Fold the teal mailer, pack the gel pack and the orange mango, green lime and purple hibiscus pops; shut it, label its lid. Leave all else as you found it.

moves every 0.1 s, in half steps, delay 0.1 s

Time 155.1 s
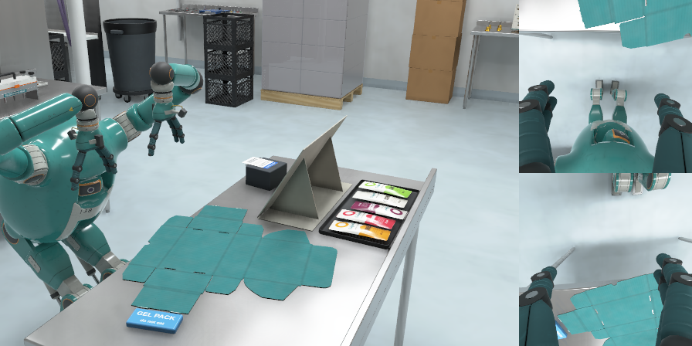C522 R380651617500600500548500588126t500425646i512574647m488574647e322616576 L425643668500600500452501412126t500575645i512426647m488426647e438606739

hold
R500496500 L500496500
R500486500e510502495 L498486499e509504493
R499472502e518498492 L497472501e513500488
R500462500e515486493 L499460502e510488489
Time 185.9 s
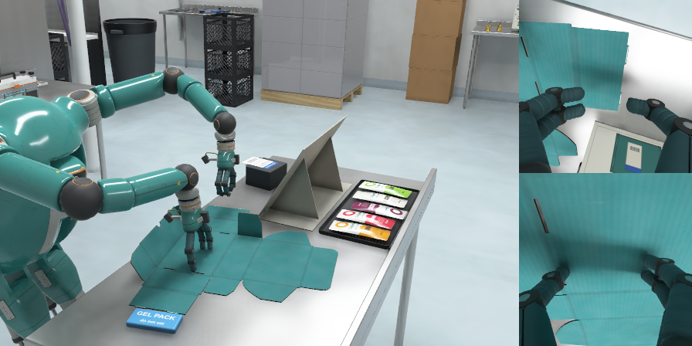C522 R459694580514599499522498598095t500443646i512555646m488556647e402626526 L475683661504599485525513596048t500533629i512468631m488468631e425602721

Rt500501500 L499536502
L502536501
Ri500507501 L502536501
L503536499
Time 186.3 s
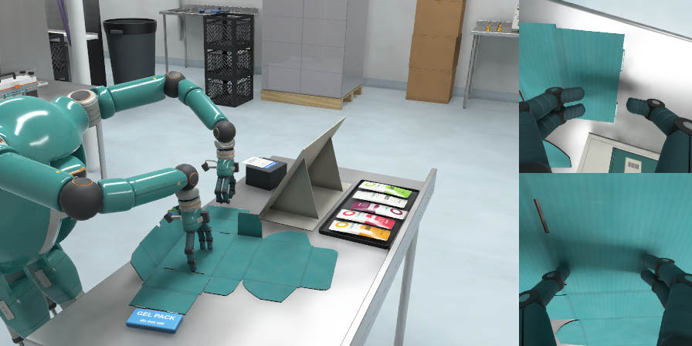C522 R459694580514599499522498598095t500443646i512555646m488556647e402626526 L475691661504599486525512596048t500533629i512468631m488468631e426605721

L503536499
L502534501e508510490
L502528501
hold
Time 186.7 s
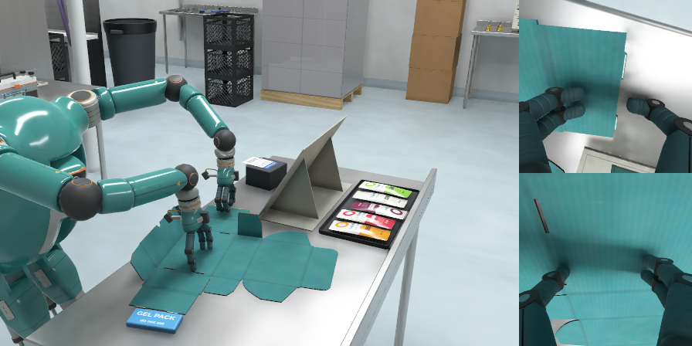C522 R459694580514599499522497598095t500444645i512555647m488556647e401627526 L475698661504599486525512596048t500533629i512468631m488468631e427608720

Ri500508499
L500508500t500500502
hold
Rt500500499 L502508494
L502508482t500501503
L501506475499502502500
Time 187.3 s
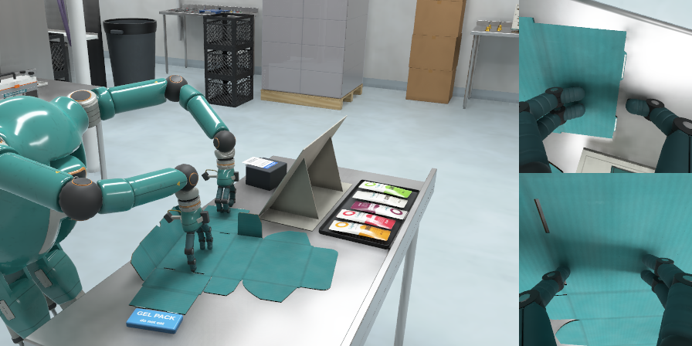C522 R459694580514599499522498598095t500444645i512556647m488556647e401627526 L475698661504599487525512596047t500532628i512468631m488468631e428608719

Rt500499500 L499506474
L499504480
Rt500499501 L498498487
Rt500500501 L499492491496502501500
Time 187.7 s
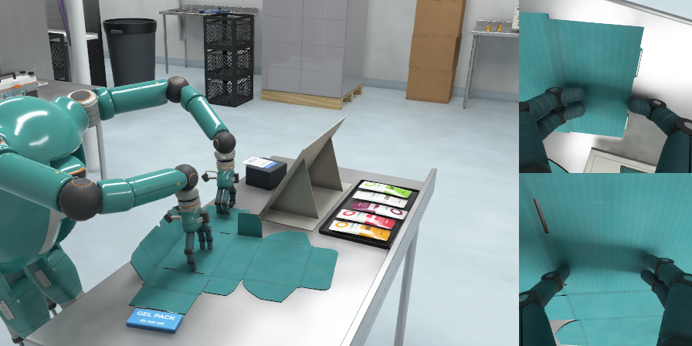C522 R459694580514599500522497598095t500443645i512555647m488556647e401627526 L475698658504599488525511596050t500536630i512468631m488468631e429608716

Ri500508499 L499488491t500496501
L499480491493500502500t500495499
L500470489493500502500t500494498
L499462485489502502500t500493498
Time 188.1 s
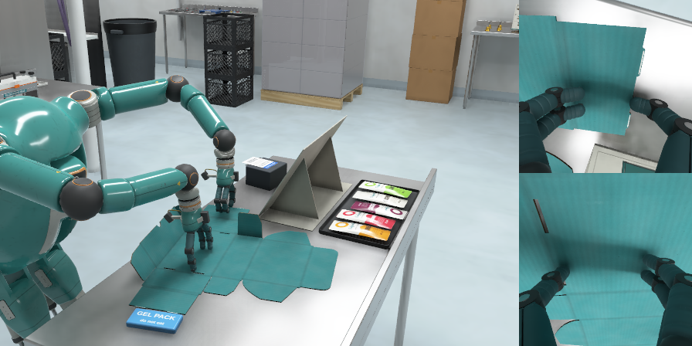C522 R459694581514599499522498598096t500443645i512557646m488556647e402627526 L475695657503599486525513596053t500538633i512468631m488468631e428607717

L497458480483502505500t500492498
Ri500506500 L496458477479502505500t500490497
L494460475476502506500
Ri500505500 L492464469474504508500t500489497e491496514
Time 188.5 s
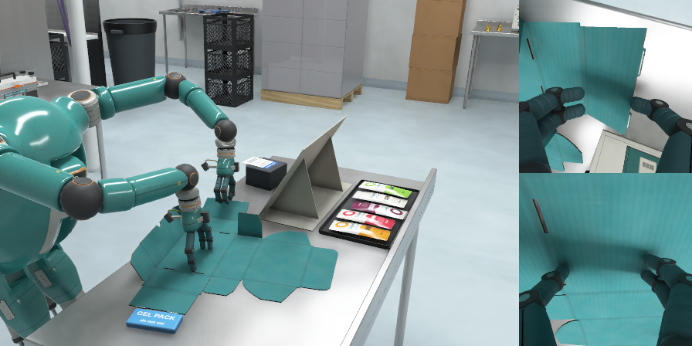C522 R459694581514599499522498598097t500443645i512557646m488556647e402626526 L474687655501597476525523594053t500538632i512468631m488468631e426606721

Rt500502501 L491468465474504508500t500490498
Ri500503501 L496484482479502505500t500491499
L506512519
Rt500503500i500502501 L512534543497500501500t500497502
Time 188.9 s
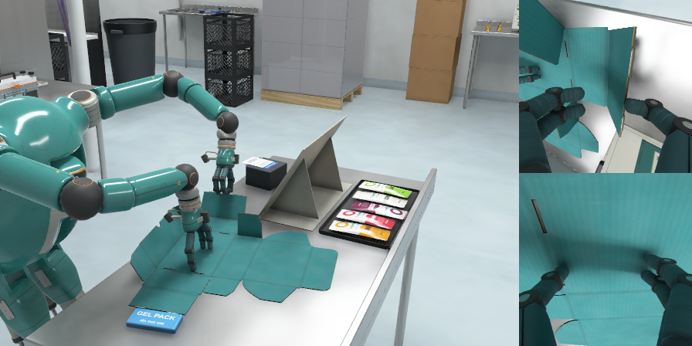C522 R459694581514599498522498598098t500442646i512558646m488556647e402627526 L473679651497592461526538589044t500530628i512468631m488468631e424605724

Rt500503500i500498501m500498500 L514544543500500500500t500500502
Rt500508501i500493501m500494501 L512552532t500505501
Rt500513501i500489501m500490501 L505564515t500506500
Ri500489501 L500550494
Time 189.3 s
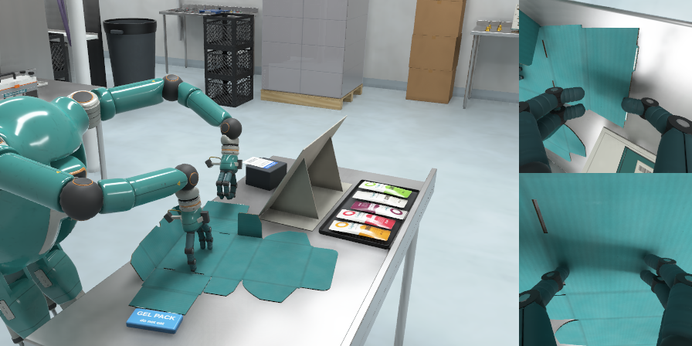C522 R459694580514599499522498598096t500443646i512558646m488554647e402627526 L476688659496592460526539588043t500528630i512468631m488468631e423610726

Rt500511500i500490501m500496500 L495516473e510500484
Rt500505500i500492501m500502500 L492476463
Rt500501500i500494501m500504500 L491448465
Rt500498500i500496501m500505500 L491436467
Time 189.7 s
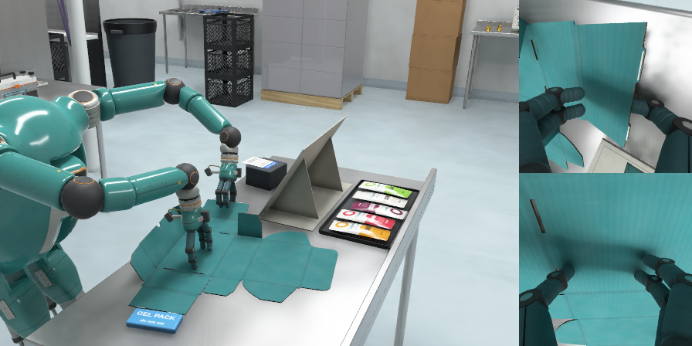C522 R460694581514599498522499598084t500450646i512556646m488547647e402626527 L475692655497592460526539588048t500533630i512468631m488468631e425611724

Rt500497500i500497501m500504499 L492432463
Rt500497500m500503499 L492436459
Rt500496500i500498501m500503500 L489438454t500499499e507468481
Rm500502500 L489440449
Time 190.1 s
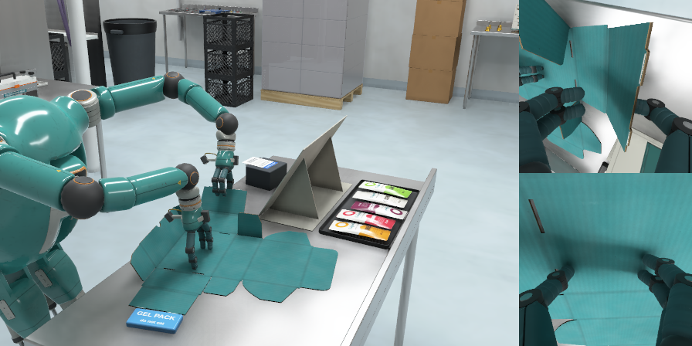C522 R460694581514599498522498598087t500449646i512556646m488552647e402626527 L472678647497592460526539588049t500534630i512468631m488468631e425605723

Ri500499501 L486446444
Rt500496500m500501500 L486454440
L485460435
L483468430
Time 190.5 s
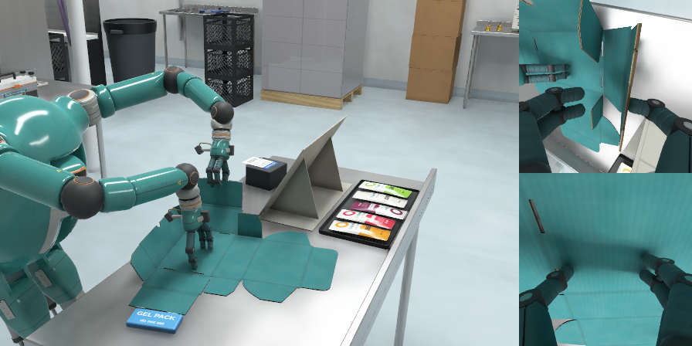C522 R460694581514599498522498598089t500448646i512556646m488554647e402626527 L469666635497592460526539588048t500534629i512468631m488468631e427600717

L482476427e516480455
R498506495t500496500 L489468449
R498488495 L501444492
R497478497i500498500 L505442517t500499500
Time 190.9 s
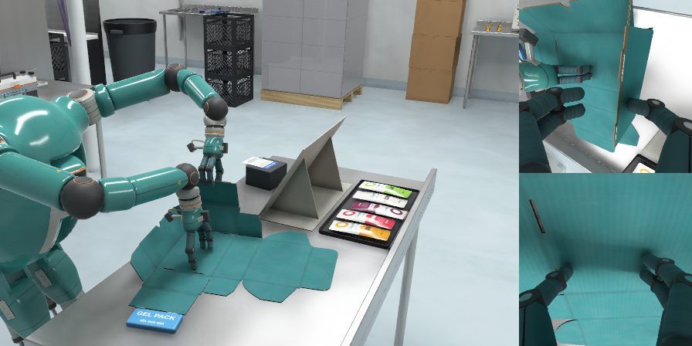C522 R460694581514599498522498598092t500446646i512557646m488554647e402626527 L466659622497592460526539588048t500533629i512468631m488468631e430596709

Rt500498500i500499500m500501500 L503470514
R499496502
Ri500501500 L500504500
Lt500501500
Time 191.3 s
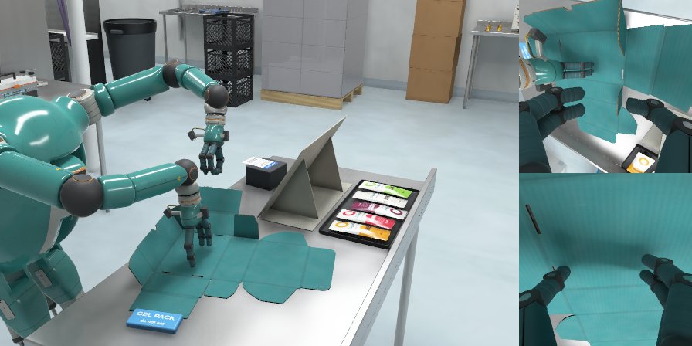C522 R459691581514599497522499598094t500444646i512555647m488555647e402625527 L467651624497592460526539588047t500533629i512468631m488468631e429593710

R500500500
hold
L497504501
hold
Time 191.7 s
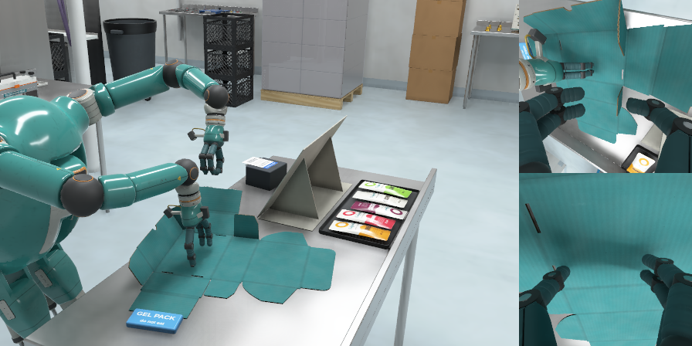C522 R459691581514599497522500598095t500443646i512555647m488555647e402624527 L466651624497592460526539588048t500533629i512468631m488468631e429593710

hold
L500502500
hold
R500498500t500503500i500498500m500499500 Lt500501502i500497504m500497504
R500466500t500511500i500490500m500491500 Lt500504509i500489515m500489515
R500424500t500512498i500489499m500490499 L501502498502500501500t500516516i500483515m500483515
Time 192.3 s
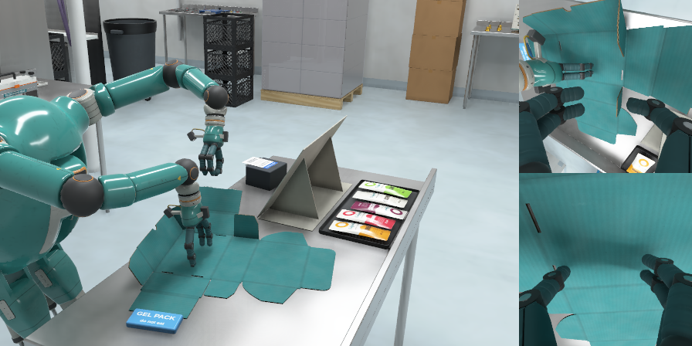C522 R459690581513599497522500598092t500445646i512554647m488554647e402624527 L466652624497592460526539588051t500534630i512466633m488466633e429593711

R498402499500498500500i500489496m500490498 L501516481512498496500t500522513i500481510m500481510
R494404498499496502500t500505497i500488489m500489490 L498534459525494490500
R482430491499486502500t500504496i500488485m500487485 L496544445533494486500
R466458483499474502500t500505494i500496494m500492489 L497546444533494484500e522484399
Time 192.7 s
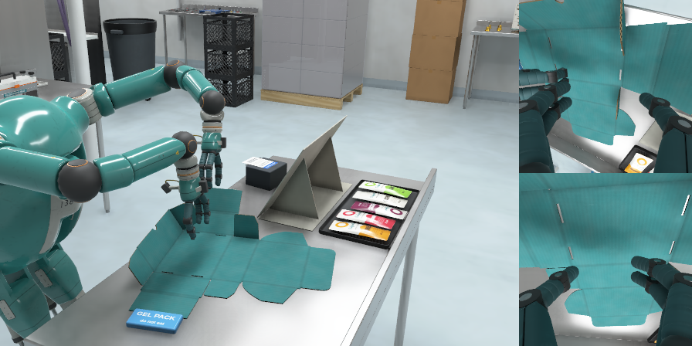C522 R459670580514599498519500598065t500456644i512538640m488539641e402615526 L466657618502596472525527593093t500556646i512446647m488446647e431592704

R449486477499462504500t500506492i500497494m500496493e475486457 L497550444531492486500e514490397
R437506473496452505500m500499497e467494452 L496556447526494488500e513502400
R433518469496446505500t500503495e462502448 L495568449518496492500
R433520469498444506500t500502496 L494578453512496496500
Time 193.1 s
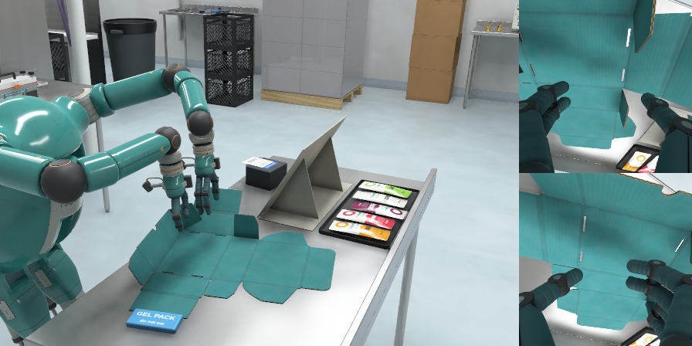C522 R447668575512599499488502599052t500464635i512532631m488532631e396612517 L466668607512599493522504597095t500557645i512445647m488445647e435591682

R433520469498446506500t500503496 L492586457507498498500
R432518471496446505500t500503499i500498499m500498499 L492586459
R432520471495446507500t500499502i500500499m500500499 L492578469e504542461
R433520469497446508500t500501499 L495562479
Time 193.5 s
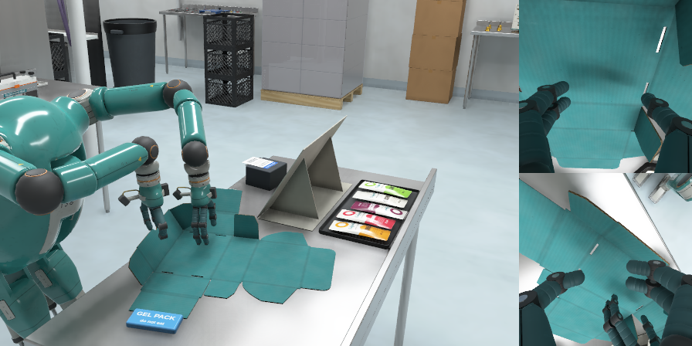C522 R434671569509600501454503588048t500466631i512532631m488532631e387613506 L464684599513599498521499598095t500557645i512445647m488445647e437601668

R433520469498446506500t500501497i500501500m500501500 L498544489
R432518471496446505500t500501497e452494463 L501534498
R432518471496446505500e452490468 L499522502
R433520469498444506500
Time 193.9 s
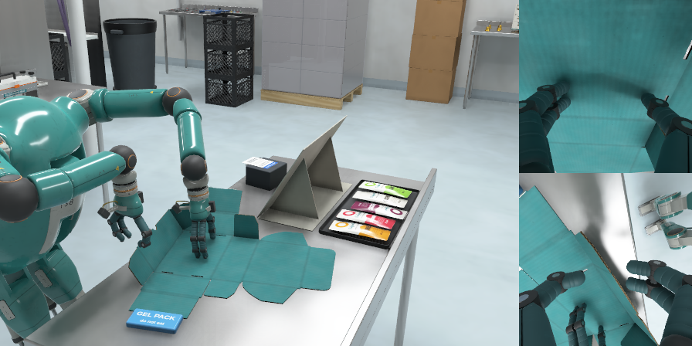C522 R416675562505600501419503558048t500467630i512532630m488532630e377613498 L464694596513599496521501598094t500557645i512446646m488445647e437606664

R433522467497444508500 L499520502i500499501
R437518469496448505500 Li500498501
R458512481499464504500
R486504493 Lt500499501
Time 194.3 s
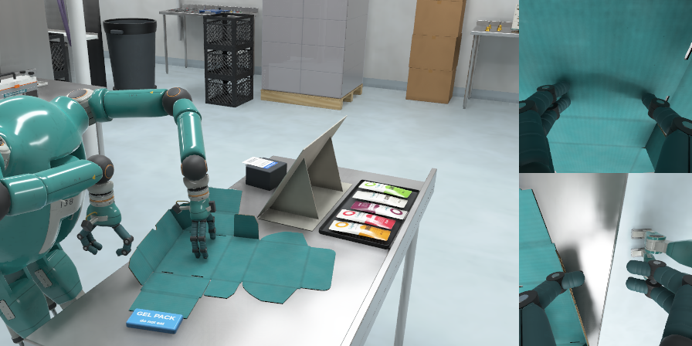C522 R402680556501600500403501523048t500467630i512532630m488532630e366612491 L464694596513599496521502598095t500557645i512446646m488445647e437606664

R501500498499498502500
Li500497502
R503504499
R504532499 L499520504503500499500i500496502
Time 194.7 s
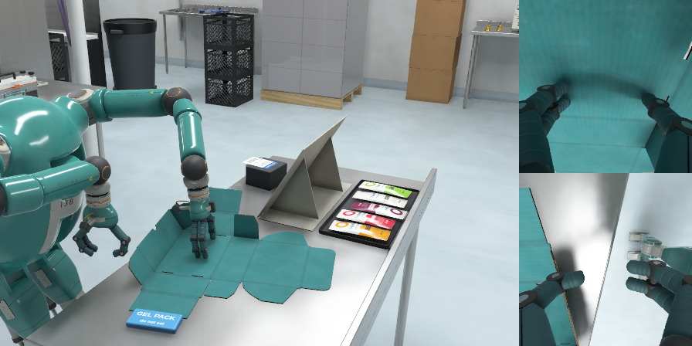C522 R401680555500600500402500520048t500467630i512532630m488532630e365612491 L464694596513599496521501598095t500557646i512446646m488445647e437606664

R506564500 Lt500499500i500496501
R518560496 L499522502t500499500
R533534491499502497500
R552502487 Li500495500
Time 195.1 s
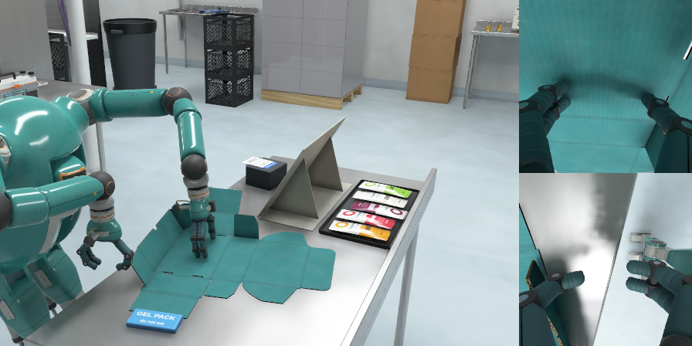C522 R403690555500600500402500520048t500467629i512532630m488532630e366618491 L464693596513599495521502598094t500557645i512446647m488445647e437606665

R564480483499500496500
R575476487
R578486496500500494500e534496519
R574496514499500491500e544502526 Li500495500
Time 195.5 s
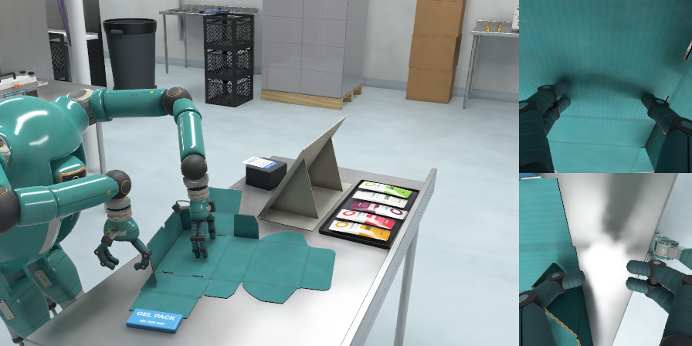C522 R417687552503600500402503521048t500467629i512532630m488532630e370618493 L464694596513599495521502598094t500557645i512445647m488445647e437606665

R564498536497500490500
R538494554498500489500
R506488564497500486500
R484490569495500483500 Li500494501
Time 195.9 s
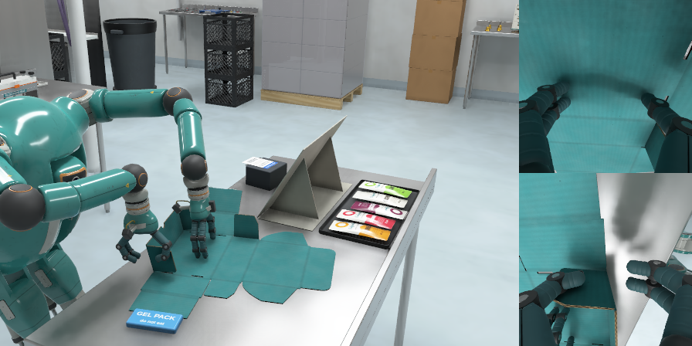C522 R427686561511599498403511520048t500467629i512532630m488532630e380619499 L464694596513599495521502598094t500557645i512445647m488445647e437606665

R472498571495500479500 Li500494501
R469514567495500479500
R469528561497498480500 Li500494500
R476530542498498487500 Li500493500
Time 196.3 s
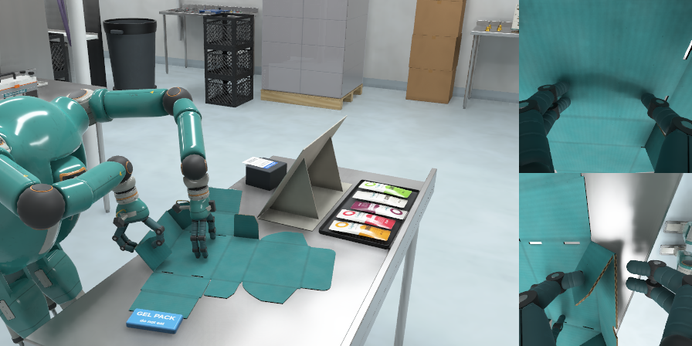C522 R422687576526596494406526520048t500466629i512532630m488532630e387622506 L464693596513599495521502598094t500557645i512445647m488445647e437606665

R484522520498500493500
R494514506
R501504498t500500501 Li500493500
R518484475503500510500 Li500493499
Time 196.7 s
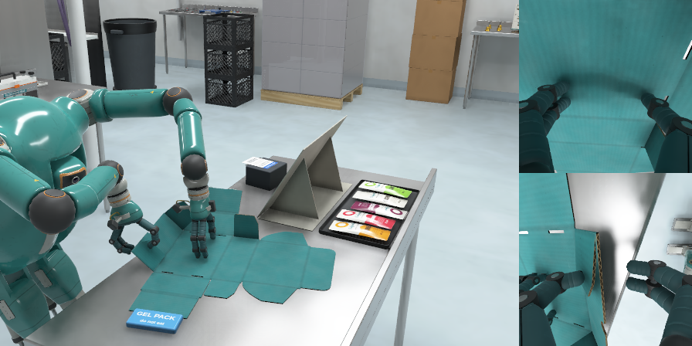C522 R418690581531595494407532519048t500466629i512532630m488532630e391627510 L464693596513599495521502598094t500556645i512445647m488445647e437606665

R535460445506500519500 Lt500499501
R534434442504500518500
R521416461503500514500t500501500
R516414474504504508500t500501499
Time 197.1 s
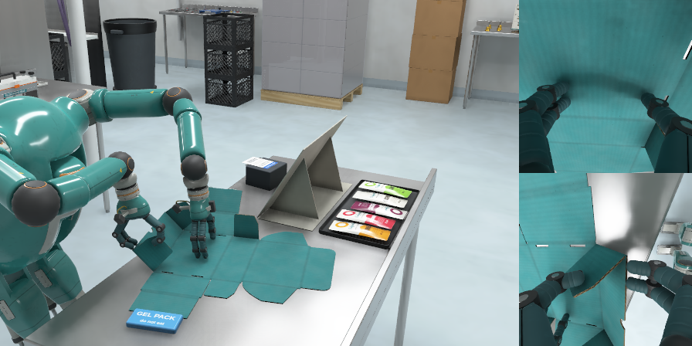C522 R423680571520598496404521520049t500466630i512532630m488532630e386619504 L464694596513599496521501598094t500557646i512445646m488445647e437606664

R519420477505512504500 Li500492500
R531448467508530501500
R548480456513546500500
R555500448515554499500e480498484
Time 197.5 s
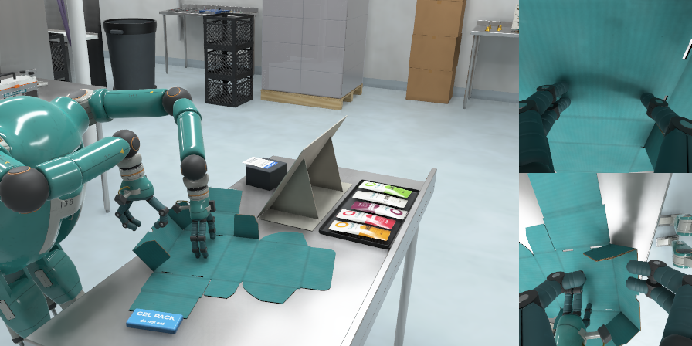C522 R429666565518598498408517536048t500467630i512532630m488532630e382611502 L464694596514599496521501598094t500556646i512445646m488445647e437606664

R558504447516558497500
R558504445516558497500 Lt500500499
R558504447518558498500
R559504449516556497500
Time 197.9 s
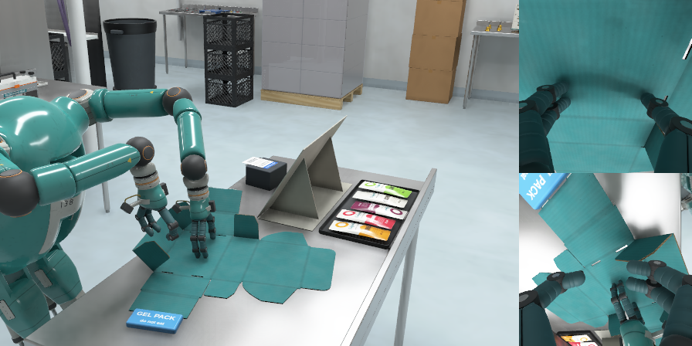C522 R441666554519598502432511573048t500467629i512532630m488532630e378611499 L464694596514599496521501598094t500556645i512445646m488445647e437606664

R559506449515556499500
R559514455515554499500 Lt500500501i500492500
R558524464513550498500
R558536476511544498500
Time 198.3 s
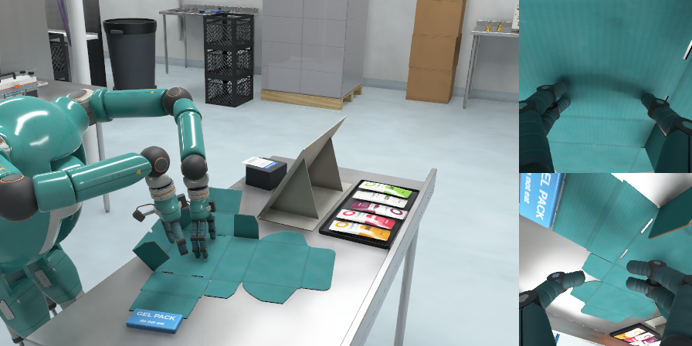C522 R453668544521598506468501595048t500467629i512532630m488532630e379614499 L464694596513599495521502598094t500556645i512445646m488445647e437606665

R558546487511540498500
R558556493511538498500
R558558493509538499500e530526528 Lt500501500
R553556496507534498500
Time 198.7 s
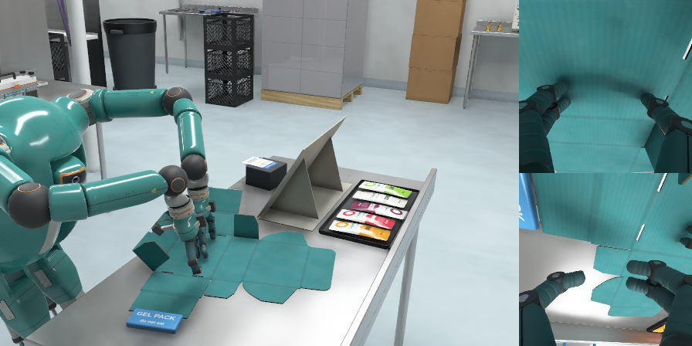C522 R464677541523597507494494600048t500467629i512532630m488532630e384620503 L464694596513599496521502598094t500556646i512445646m488445647e437606664

R544552497507528498500
R530548498505518498500
R518544498503510499500
R509540499
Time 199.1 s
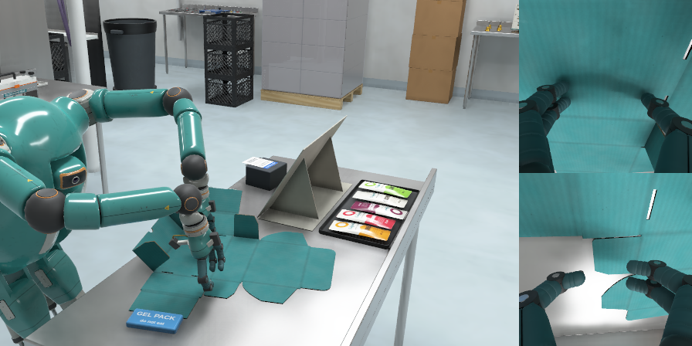C522 R474689541526596507516488598048t500467629i512532630m488532630e389626509 L464694596513599495521502598094t500556645i512445647m488445647e437606665

R505536498500502500500 Li500491500
R503536499
R503536499
R503524499
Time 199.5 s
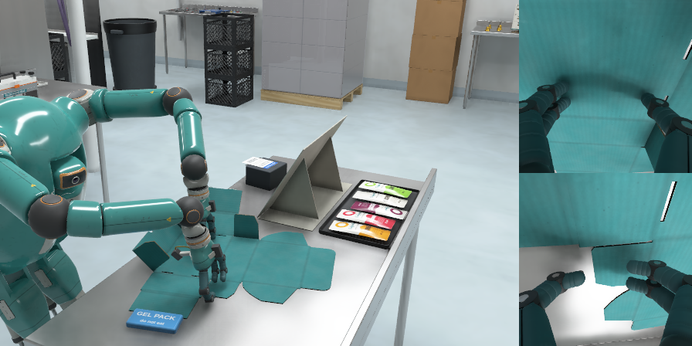C522 R474697540526596507518488598048t500467629i512532630m488532630e390630510 L464694596513599495521502598094t500556645i512445647m488445647e437606665

R501512498
hold
Rt500499501
Li500491499
R502506507
R504508518
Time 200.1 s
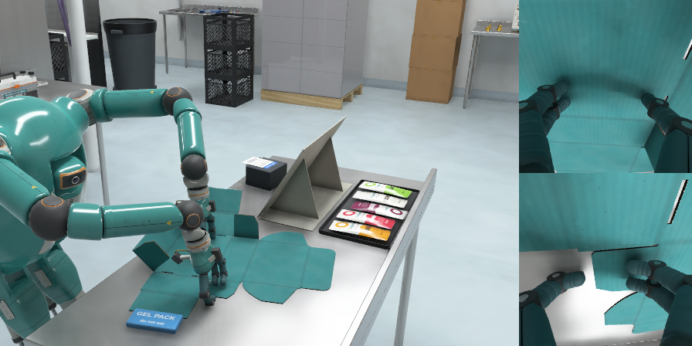C522 R474698540526596507517489598047t500468629i512532630m488532630e390631511 L464694596513599495521502598095t500556645i512445647m488445647e437606665

R504508523t500499501
R504506523
R505502515 Li500494500
R504496508 Lt500501501
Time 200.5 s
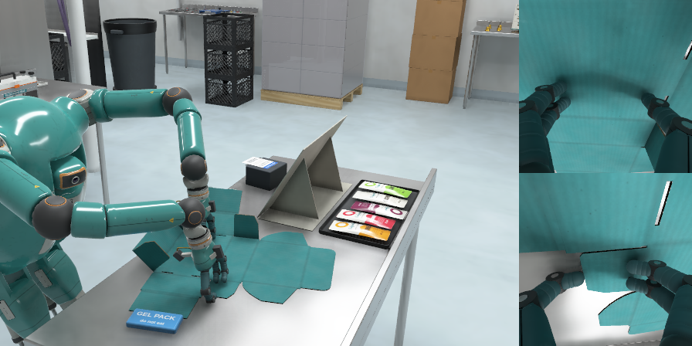C522 R475698543526596506518489598049t500466629i512532630m488532630e391632512 L464694596514599496521501598096t500557645i512442646m488445647e437606664

R502490505504498499500t500502501 Li500495500
R502486505t500503500
R504476508507498498500t500504499 Li500495500
R504466512509498499500t500505499
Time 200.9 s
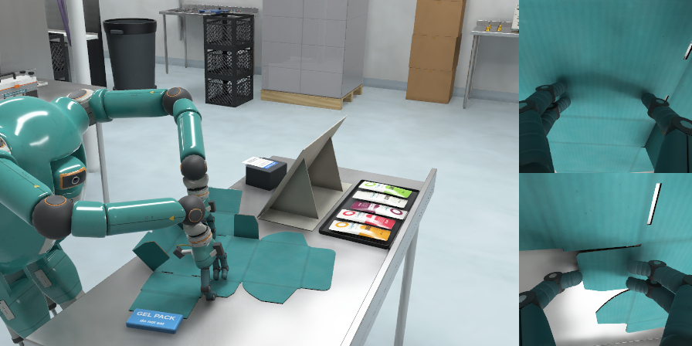C522 R475696545526596508517488598051t500464631i512532630m488532630e391631512 L464694596514599496521501598096t500557646i512443647m488445647e437606664

R505460517514496497500e495482492 Li500496500
R506460519521494495500t500506498 Lt500496500i500502500m500502500
R506462524525492494500t500507498 Lt500492500i500506501m500505500
R506468525527492495500t500507498 Lt500490500i500508501m500507500
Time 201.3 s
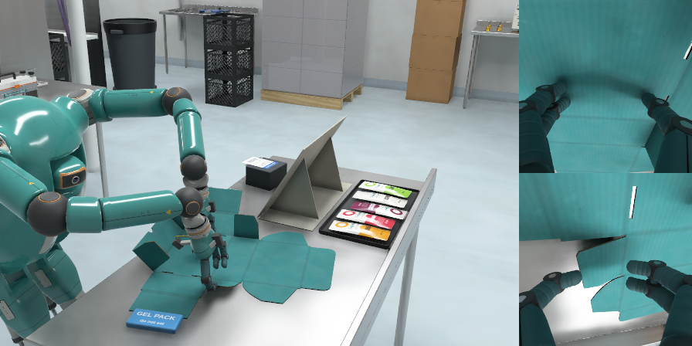C522 R475689546528595515515480597052t500463631i512532630m488532630e389628510 L464694596514599496521501598096t500557646i512443647m488445647e437606664

R501488498523494496500t500507499 Lt500491500i500507501m500504500
R495518462516496497500t500507500 Lt500494500i500506501m500500501
R497550456509498499500 Lt500496501i500505501m500498500
R500568477t500498500 Lt500498501i500505501m500497500
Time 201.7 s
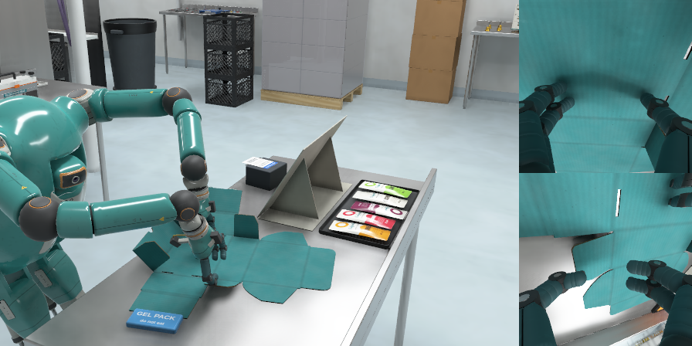C522 R475686545530590532510464593045t500470629i512532630m488532630e386630506 L464694596514599496521501598092t500555645i512443646m488450647e437606664

R504552508t500496500 Lt500498501i500504502
R508512531 Lt500498500i500503501
R510476542 Lt500499500m500498499
R511458546e519474511 Li500502501m500498500
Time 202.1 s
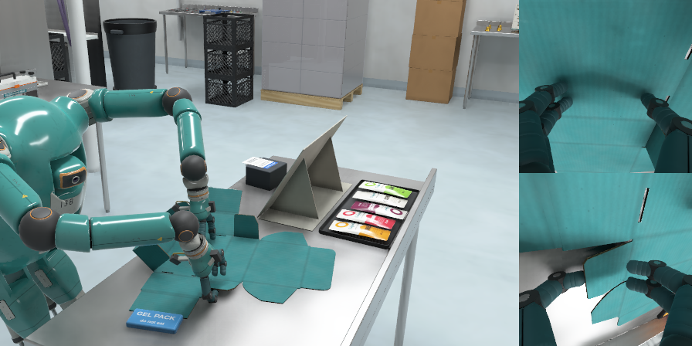C522 R475694545530589534510462592047t500468629i512532630m488532630e386635508 L464694595514599496521501598094t500556645i512443646m488447647e437606664

R512454553
R514458560
R515474565
R516490567
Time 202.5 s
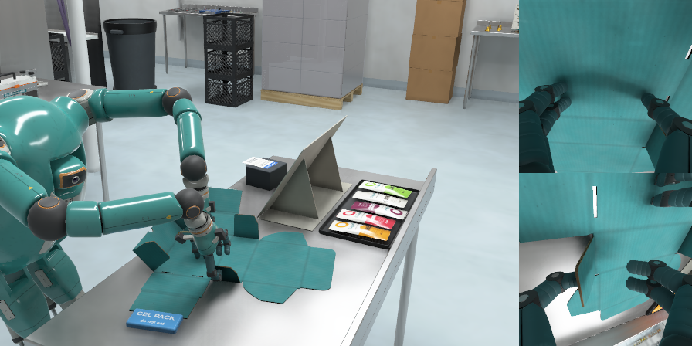C522 R477685557530589534510462592048t500467629i512532630m488532630e390631511 L464694595514599496521501598095t500557645i512444645m488445647e437606664

R516510567490502503500
R517528566482504504500
R516544557477506504500
R513552541477506504500
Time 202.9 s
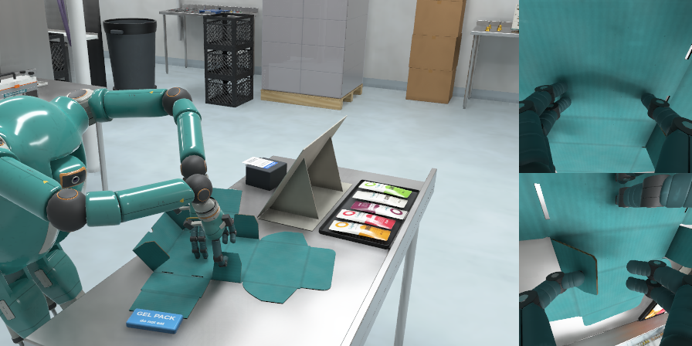C522 R480686571529592527511469594048t500466629i512532630m488532630e398630521 L464694595514599496521501598095t500556645i512443646m488445647e437606664

R508544524486504503500
R506530513493502502500
R503516503
hold
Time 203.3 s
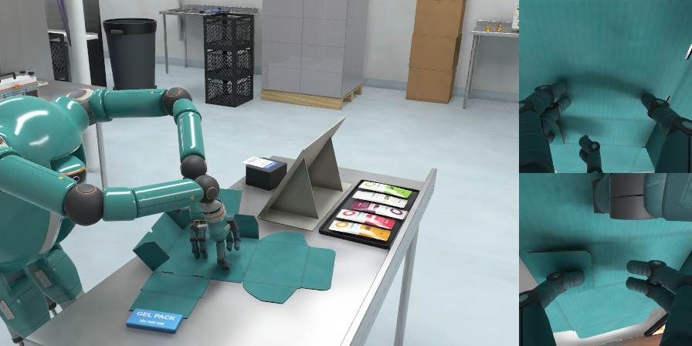C522 R482695577527595516515480597048t500467629i512532630m488532630e402632530 L464694595514599496521501598095t500556645i512443646m488445647e437606664

R496478482511498498500t500500501e486488467
R490444458523494496500
R488424438525494494500
R485426435523494496500
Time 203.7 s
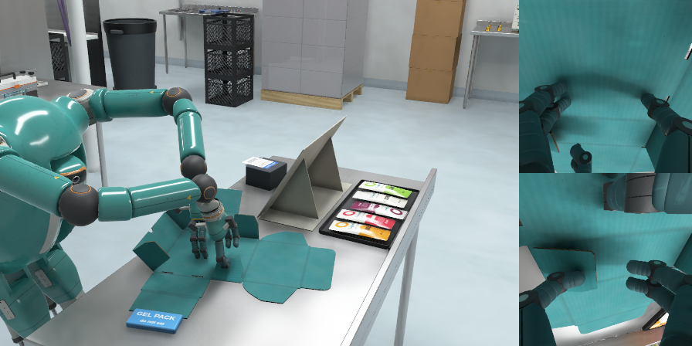C522 R481689574529593523513473595048t500467629i512532630m488532630e399630524 L464694596514599496521501598095t500556645i512443646m488445647e437606664

R481430442513496498500
R471440451503498503500
R449466452495500507500
R429496444491502507500
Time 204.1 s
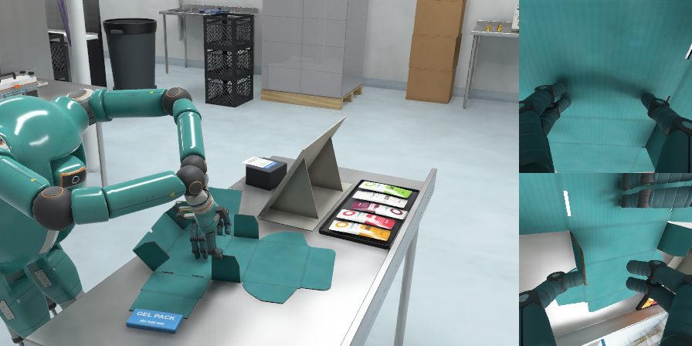C522 R476673561529590533510463592048t500467630i512532630m488532630e391625511 L464694595514599496521501598095t500556645i512443646m488445647e437606664

R416516438488502509500e437484439
R414520437488502510500e435480444
R414522439488502510500
R414520439488502509500
